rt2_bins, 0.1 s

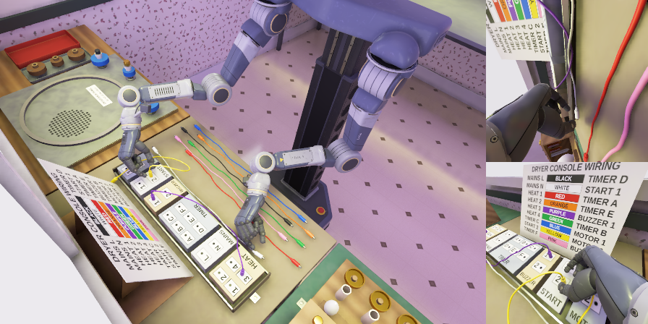R 628 -189 80, -18 58 -79, 97 25 -4, 12, tips 15 28 124, 15 66 125, 7 43 74, -10 40 65, -22 39 59. L 527 215 32, 17 80 -57, -98 19 -3, 11, tips 15 -29 125, 15 -65 126, 7 -44 75, -10 -40 66, -21 -39 59. Base. Camera 883 437 920, -47 -41 -78, -71 70 7

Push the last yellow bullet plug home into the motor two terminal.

0 128 127 130 128 128 128 227 128 128 128 128 128 128 128 128 128 128 128 128 128 128 128 128 128 128 128 128 128 226 128 128 128 128 128 128 128 128 128 128 128 128 128 128 128 128 128 128
